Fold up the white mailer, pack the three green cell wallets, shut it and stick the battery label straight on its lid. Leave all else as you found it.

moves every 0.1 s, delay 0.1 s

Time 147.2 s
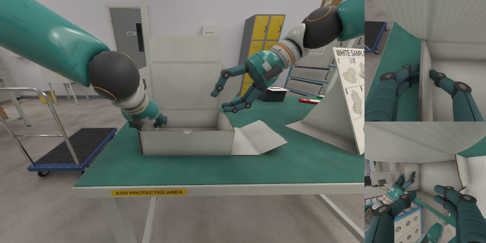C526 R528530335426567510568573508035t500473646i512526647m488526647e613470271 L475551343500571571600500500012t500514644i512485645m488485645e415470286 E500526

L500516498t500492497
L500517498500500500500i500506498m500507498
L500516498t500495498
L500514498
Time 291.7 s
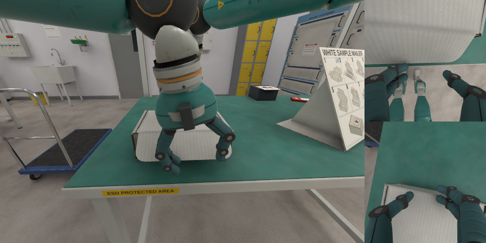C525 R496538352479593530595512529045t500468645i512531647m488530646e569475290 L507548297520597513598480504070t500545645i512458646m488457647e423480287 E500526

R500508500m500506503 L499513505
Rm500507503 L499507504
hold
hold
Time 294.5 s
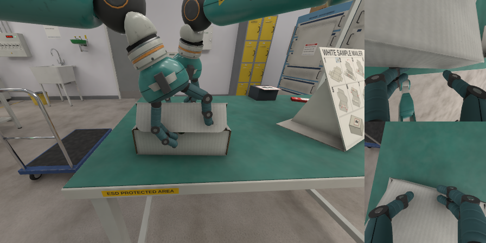C526 R497536352479593531595511529045t500468645i512531647m488531647e569474290 L504537313544590507587456523070t500545645i512459646m488457647e409480282 E500526

L502496509498496503500i500498500
hold
Lt500502501i500499500
Lt500503501
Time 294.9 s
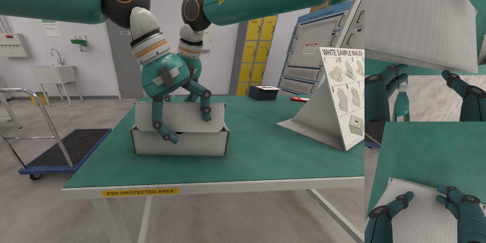C526 R497536352479593531595512529045t500468645i512531647m488530647e569474290 L504536314541591507587458526069t500543645i512457646m488457647e411479283 E500526

L499499504500497500500
L498498504501492499500t500503500i500500501
Rm500499501 L497497504503487499500
L497498504504485500500t500503500
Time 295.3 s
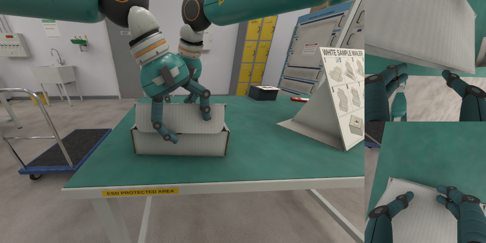C526 R497536352479593531595512529045t500468645i512531647m488530647e569474290 L504535314541590512584457533070t500544646i512456647m488457647e409478283 E500526

L498499506505485501500t500503500
L498501507506487502500
L498503508506489502500
Rm500500501
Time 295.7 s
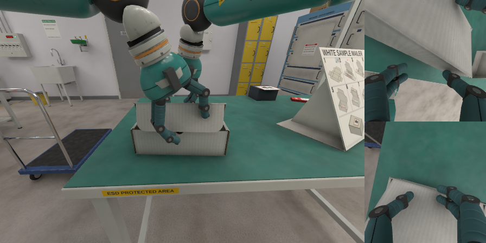C525 R496536353479593531595512529045t500468645i512531647m488530647e569474290 L504535314537589525579455542070t500544645i512457647m488457647e410478283 E500526

Lt500503500
hold
R500511496
L496501508
L496499507
L496497507500496502500
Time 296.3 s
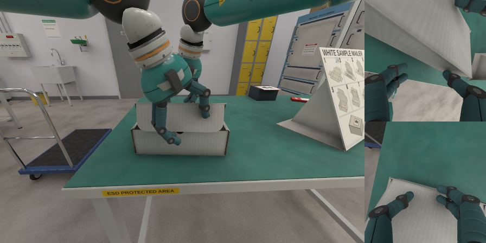C526 R496536353479593531595512529045t500468645i512531647m488530646e569474290 L504535314537589526579455542071t500544645i512457647m488457647e410478283 E500526

R499511496m500501501 L496495506e501492502
L497495506
L498495506
R499510496 L498495507
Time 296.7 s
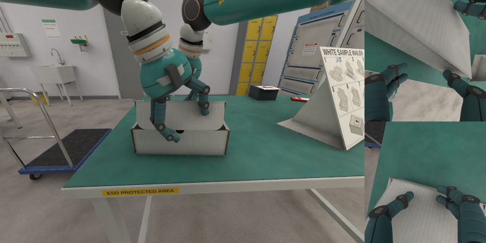C526 R496536353479593531595512529045t500468645i512531647m488530646e569474290 L504533314535590527579456543071t500545645i512457647m488457647e410475284 E500526

L498497506
hold
hold
Rm500501502 L498500507
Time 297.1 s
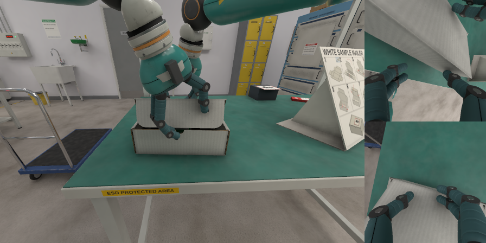C526 R496536353479593531595512529045t500468645i512531647m488530646e569474290 L503533315535590527579456543071t500545645i512457647m488457647e410475284 E500526

L498500509
L498500509t500502501
L498502509
R500511496 L499504507
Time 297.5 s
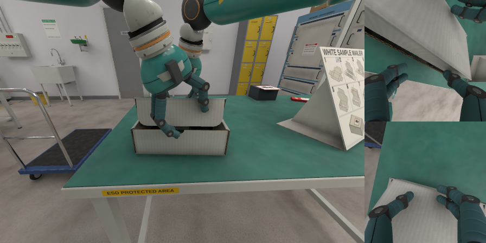C526 R496536353479593531595512529045t500468645i512531647m488530647e569474290 L504533316535590527579456543071t500544646i512457647m488457647e411475284 E500526

L498506506t500502500
Rm500501501 L498508505
L497508504
L497505505t500504500
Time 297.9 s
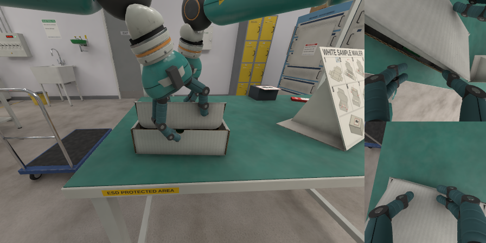C526 R496536352479593531595512529045t500468645i512531647m488530647e569474290 L504535315536590527579456543070t500543646i512457647m488457647e411477284 E500526

L498502506
hold
hold
L497504505t500504500
L497507503
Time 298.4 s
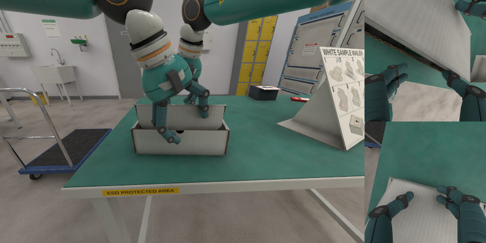C526 R496536352479593531595512529045t500468645i512531647m488530647e569474290 L504536315535590527579456543070t500543646i512457647m488457647e411478284 E500526

R500511497m500502501 L498509503t500504500
L498508503
L498507503
L498506503
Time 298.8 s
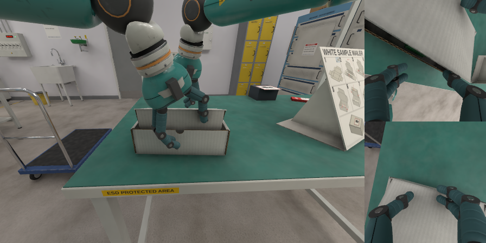C526 R496536352479593531595512529045t500468645i512531647m488530646e569474290 L503539314535590527579456543071t500545646i512457647m488457647e411480283 E500526

L499504503
hold
R500510497
hold
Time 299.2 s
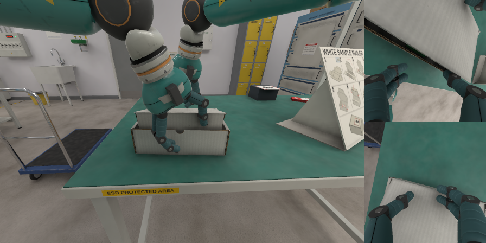C526 R496536352479593531595512529045t500468645i512531647m488530646e569474290 L503541314535590527579456543071t500545646i512457647m488457647e411480283 E500526

hold
L498500500
R500508498m500503502 L498498494t500502499
R502498502500503500500 L498491492499499500500
R507487507500506500500 L498482493499502502500t500499500
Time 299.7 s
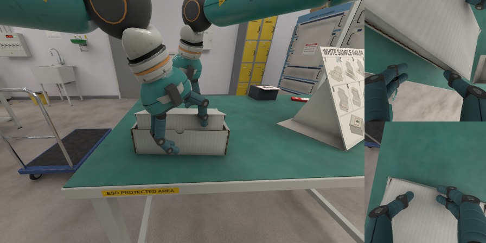C526 R497536352480593531595512528045t500468645i512531647m488531647e569474290 L503539311535590527578456544073t500547645i512457647m488457647e410479283 E500526

R525476511498506500500m500502501 L497472499500509508500
R543475509495504500500m500499499 L496465505501516514500t500498501
R555478506493502500500m500498499 L497465514501521517500
R559480501492501500500m500498499 L498470523500522518500t500499500
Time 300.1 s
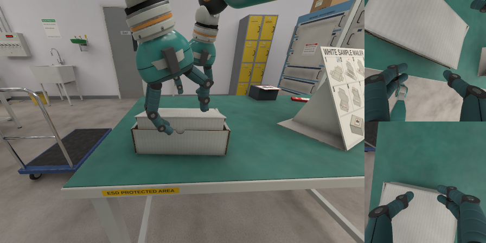C526 R513526356482595527597513521046t500468645i512531647m488531647e578468289 L501525313524595522592471526071t500545646i512457647m488457647e414467285 E500526

R558481490494503503500 L501484535500519516500
R556482478497505506500 L504498542500516513500
R554483472500507508500 L505505539500512510500
R550484471501507509500 L504504531501509508500
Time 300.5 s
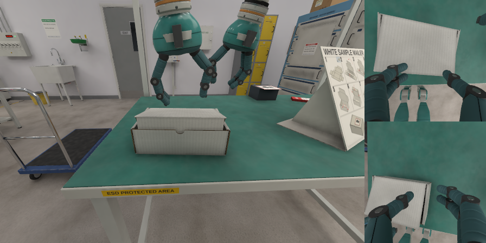C526 R537518349476594524597521513045t500468645i512531647m488531647e602465279 L502521329510598517599490502071t500544646i512457647m488457647e428463289 E500526

R540487475500506507500 L502503517
R528491482500504505500 L500502506
R514495491 L499501501501500500500
hold
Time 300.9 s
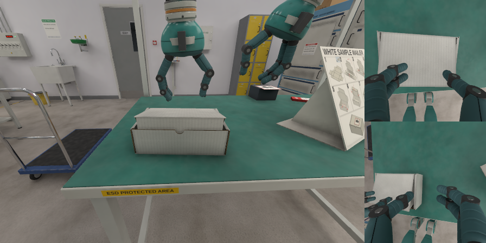C526 R550513341470592527596529507045t500468645i512531647m488531647e616463268 L502522333506598517600494498071t500544646i512457647m488457647e432463290 E500526

R500501500
hold
L500502499
L500508495498501500500
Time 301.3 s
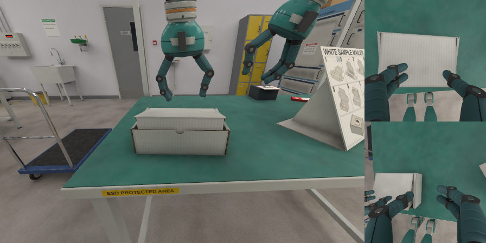C526 R550513341470592526596529507045t500468645i512531647m488531647e616463268 L502522333506598518600494498071t500544646i512457647m488457647e432463290 E500526

L499515490497501499500
L499520489496500499500
L499522492496500500500
L500521495496500500500
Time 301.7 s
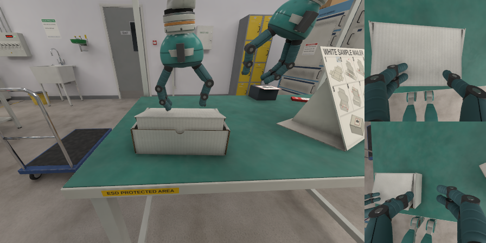C526 R550513341471592526596529507045t500468645i512531647m488531647e616463268 L502530329507599513600493498071t500544646i512457647m488457647e431467290 E500526

L500518497
L500515497499500500500
L500512498
L500509499
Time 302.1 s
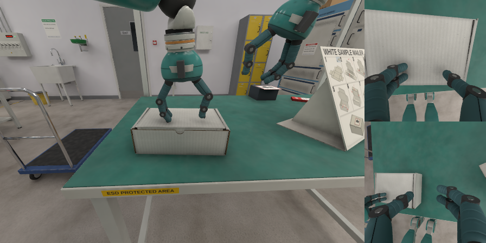C526 R550513341471592526596529507045t500468645i512531647m488531647e616463268 L502536328507599510600493498071t500544646i512457647m488457647e431471290 E500526

L500506500
hold
L500502500
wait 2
L500503500
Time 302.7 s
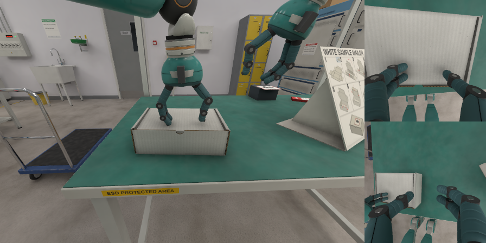C526 R550513341471592526596529507045t500468645i512531647m488531647e616463268 L502538328507599510600494498071t500544646i512457647m488457646e432471290 E500526

L500505500
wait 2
R504498490500501500500t500503501i500497500m500498500 L500496500t500496500i500504500m500505501
R510494477500501499500t500505499i500496499m500495499 L500485500t500488500i500512500m500513501
R516489463499500498500t500502500i500498500m500498500 L498469501t500488500
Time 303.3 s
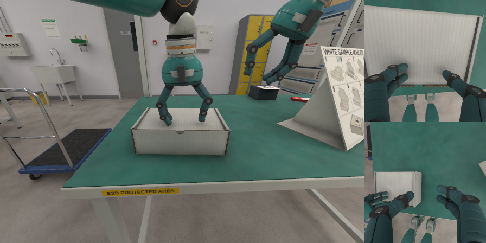C526 R552512336471592526596528506041t500470645i512529646m488529647e619462264 L502535328507599510600494498063t500540646i512461647m488461647e432470290 E500526

R519488452499500497500e525482466 L495459502t500488500i500512500m500512500e495475498
R522488445499501497500e526479458 L489456504t500492500i500508500
R523487443498501497500e525479453 L484457506t500491498i500508498m500507498
R522488444498500497500 L485466506t500497500i500504500m500503500
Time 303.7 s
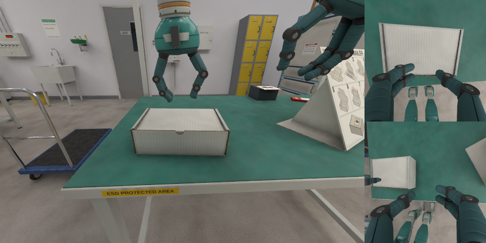C526 R561507314475593526597524505040t500471645i512529647m488528647e630454247 L498517330507599511600493498038t500527645i512473647m488473647e428460289 E500526

R521488449498500497500 L488474505t500493498i500506498m500506499
R517491459498500497500 L493487502t500483494i500514496m500514496
R512493470 L498495501t500498500i500502500m500502500
R506497484 Lt500491498i500508499m500507499
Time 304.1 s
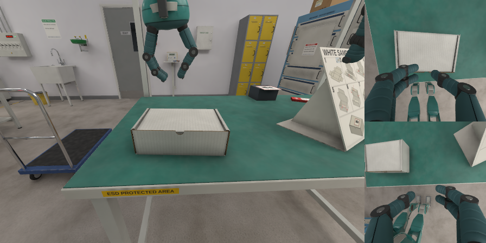C526 R569502296479595525598521505040t500471645i512529647m488528647e636447230 L494510331508599510600493498016t500515642i512483644m488483644e426456288 E500526

R502499495 Lt500509504i500494503m500494503
Li500496501
Lm500495501
Lm500498500
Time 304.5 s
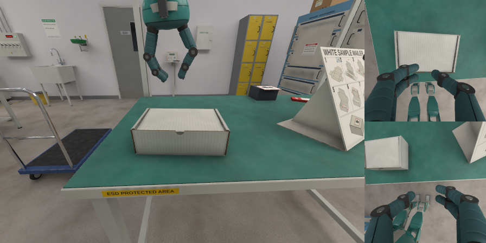C526 R569502294479595524598521505040t500471645i512529647m488528647e636447228 L494510331507599510600493498028t500523645i512478646m488478647e426456288 E500526

L501500499t500501500
L504501498499499498500
L508501496498499496500e499499500
L511502494497499494500e499498500
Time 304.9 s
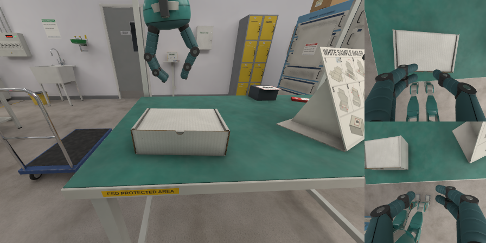C526 R569502294479595524598521505040t500471645i512529647m488528647e636447228 L496510330510599509599490499030t500524646i512477646m488477647e426456288 E500526

L514501491497498492500e497498499
L518499489496497489500e496498499
L522499488494495487500e496498499
L525499486492494485500e496498499
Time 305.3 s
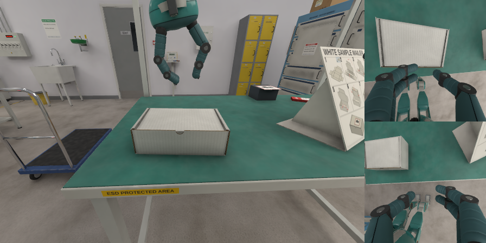C526 R569502294479595524598521505040t500471645i512529647m488528647e636447228 L504510325525597504597475505030t500524646i512477646m488477647e425455288 E500526

L527495484492493483500e495497498
L528493483490491482500e494498498
L530491482488490481500e494498498
L530487483486488479500e493498498
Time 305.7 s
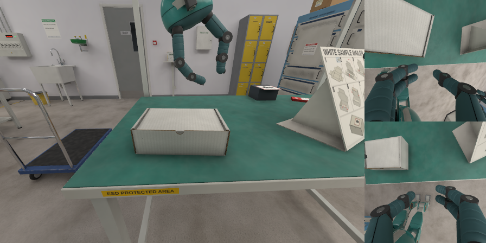C526 R569502294479595524598521505040t500471645i512529647m488528647e636447228 L517507318549587495586453521030t500524646i512477646m488477647e423454287 E500526

L530482485485485478500e492497497
L528480488483483478500e493497497
L526478493480481478500e493497497
L522476499479478479500e492497497
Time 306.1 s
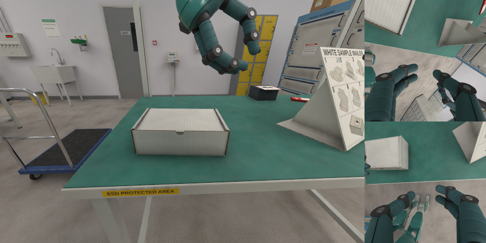C526 R569502294479595524598521505040t500471645i512529647m488528647e636447228 L531498313576565492558439554030t500524646i512477646m488477647e420452285 E500526

L518476505478475479500e491498497
L512476512476473479500e491497497
L505479520475472480500e491497496
L500483524473470482500
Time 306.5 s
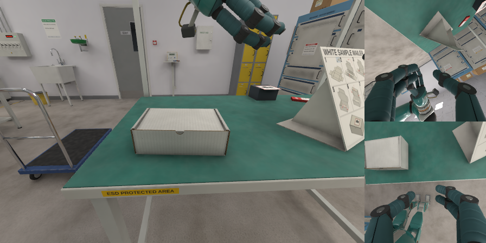C526 R569502294479595524598521505040t500471645i512529647m488528647e636447228 L536488318592538508512453587030t500524646i512477646m488477647e416451284 E500526

L497485523468469482500
L496489519462470481500
L493491518460470480500
L489494518461471480500e497494498
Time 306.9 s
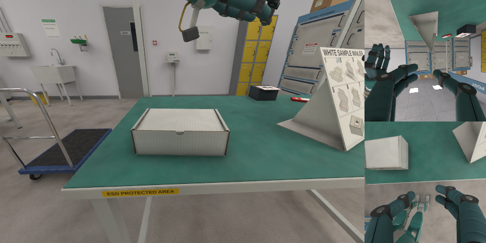C526 R569502294479595524598521505040t500471645i512529647m488528647e636447228 L534482328591524534463507593030t500524646i512477646m488477647e414450283 E500526

L484499518462471480500e498493498
L481502517463471479500e497495498
L478506516464471479500e497496497
L475510514467471479500e498496498
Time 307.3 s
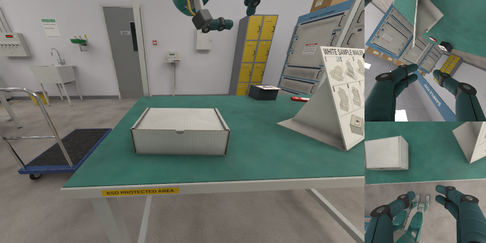C526 R569502294479595524598521505040t500471645i512529647m488528647e636447228 L526483336578523559443565550030t500524646i512477646m488477647e413447282 E500526

L472512512470471480500e498495498
L470517509472471481500e498498499
L469514507475472481500e498495497
L468517504477473482500e498494497
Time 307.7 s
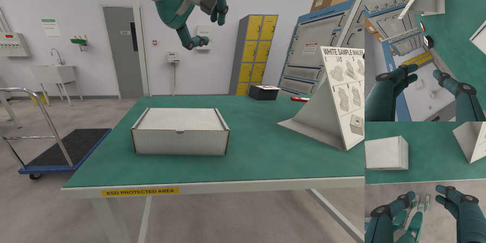C526 R569502294479595524598521505040t500471645i512529647m488528647e636447228 L513489340556531576457590494030t500524646i512477646m488477647e411446281 E500526

L468516501480474484500e499496498
L469517498483474486500e498497499
L471514497486476487500e500497499
L473513496488478489500e500497499
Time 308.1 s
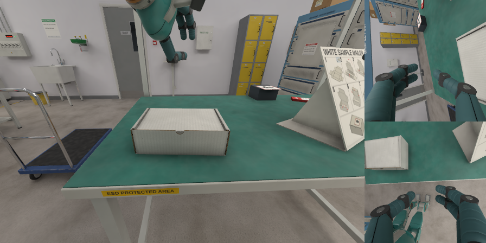C526 R569502294479595524598521505040t500471645i512529647m488528647e636447228 L499496340534542584488591460030t500524646i512477646m488477647e410444280 E500526

L474512495490480490500e499498499
L477509495492482492500e500498499
L480509494493484493500e500498499
L485506495495487494500e501499500
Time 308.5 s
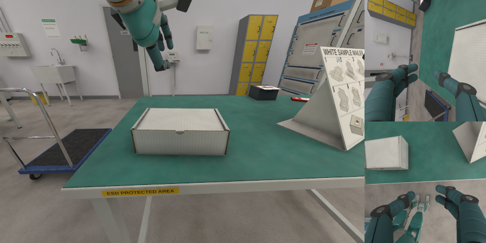C526 R569502294479595524598521505040t500471645i512529647m488528647e636447228 L488501338517549585512585448030t500524646i512477646m488477647e410444279 E500526

L489505496497491496500e500499500
L493503497498494497500e500499500
L496500498499496498500
hold
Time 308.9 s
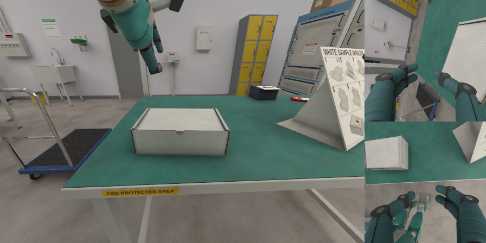C526 R569502294479595524598521505040t500471645i512529647m488528647e636447228 L484502336511552585522582447030t500524646i512477646m488477647e410443279 E500526

hold
hold
B502499498
B509495494
B518490489
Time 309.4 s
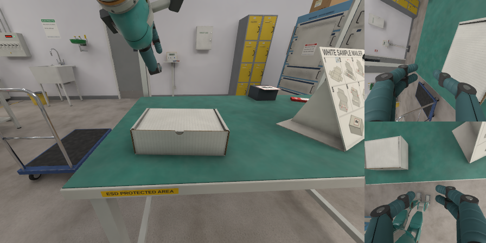C525 R569502294479595524598521505040t500471645i512529647m488528647e636447229 L484502336511551585523582447030t500524646i512477646m488477647e410444280 E500526

R502502503499500500500 B528485483
B536481478
B543477473
B548473469
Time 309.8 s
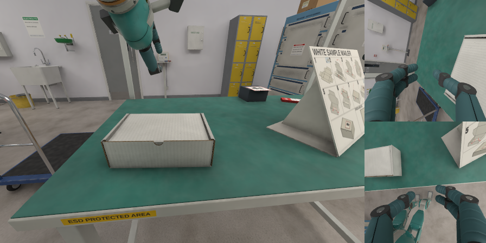C526 R569502294479595524598521505040t500471645i512529647m488528647e636447229 L484502336511552585522582447030t500524646i512477646m488477647e410443279 E500526

R501500501 B553470466
B556468463
B559467462
B560466462
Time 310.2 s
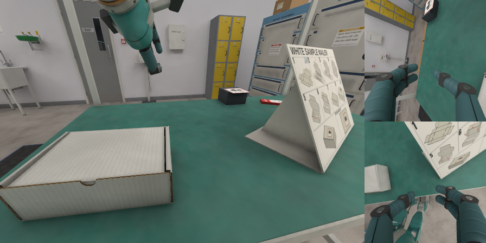C526 R569502294479595523598521505040t500471645i512529647m488528647e636447228 L484502336511552585522582447030t500524646i512477646m488477647e410443279 E500526

B559467462
B556468463
B553470466
B548473469
